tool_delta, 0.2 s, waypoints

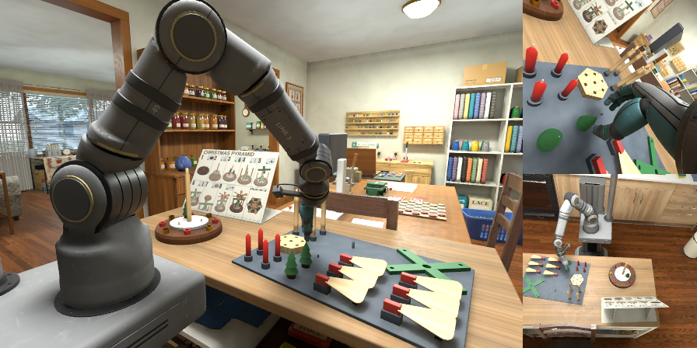R 114 250 637, 0 100 -1, 18 1 98, 40, tips 13 13 104, 20 66 106, 5 65 106. Base. Camera 1190, 0 16 99, 100 0 0

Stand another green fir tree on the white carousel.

R500500535500500501500t500500500i500499500m500499500 B500500500
